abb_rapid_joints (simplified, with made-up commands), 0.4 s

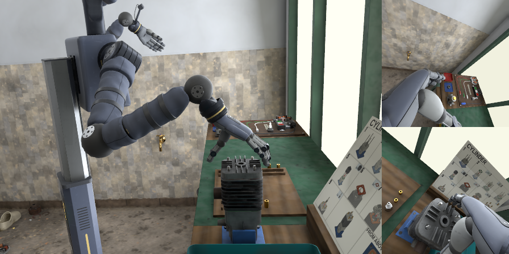R joints -40 37 73 111 57 -84 -1, 222 -649 245, -6 3 -100, 84 -54 -7, 96, tips 15 -26 115, 21 120 115, 4 120 117, -13 120 113, -28 116 93. L joints 41 80 1 125 74 -91 123, 479 371 555, 64 -54 -54, -44 -84 32, 96, tips 15 12 123, 21 -106 124, 4 -106 125, -13 -107 122, -28 -104 102. Torso joints 862. Base. Camera -273 -1347 576, 45 86 -26, 88 -48 -7
T_ROB_R: MoveAbsJ [-40.1,37.4,72.6,110.8,57.4,-83.5,-0.9], v10, fine, tool0;
T_ROB_R: g_MoveTo 96.0;
T_ROB_R: Set_thumb [14.6,-25.6,115.2];
T_ROB_R: Set_index [21.0,119.8,115.3];
T_ROB_R: Set_middle [3.8,120.4,116.7];
T_ROB_R: Set_ring [-12.6,120.5,112.8];
T_ROB_R: Set_little [-27.9,116.0,93.3];
T_ROB_L: MoveAbsJ [41.1,80.1,1.2,125.5,73.6,-90.8,122.5], v10, fine, tool0;
T_ROB_L: g_MoveTo 96.0;
T_ROB_L: Set_thumb [15.0,12.0,123.1];
T_ROB_L: Set_index [21.1,-105.6,124.2];
T_ROB_L: Set_middle [3.9,-106.2,125.3];
T_ROB_L: Set_ring [-12.6,-106.9,121.5];
T_ROB_L: Set_little [-28.2,-104.4,102.2];
Set_torso [862.4];
Set_base [0.0,0.0,0.0];

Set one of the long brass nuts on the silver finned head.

T_ROB_R: MoveAbsJ [-40.8,41.4,78.2,112.0,60.7,-89.8,1.3], v150, fine, tool0;
T_ROB_R: Set_thumb [14.8,-26.0,115.0];
T_ROB_R: Set_index [21.1,119.6,115.4];
T_ROB_R: Set_middle [3.9,120.5,116.7];
T_ROB_R: Set_ring [-12.7,120.5,112.7];
T_ROB_R: Set_little [-28.3,117.5,91.4];
T_ROB_L: MoveAbsJ [41.3,80.1,1.1,125.5,73.6,-90.8,122.5], v10, fine, tool0;
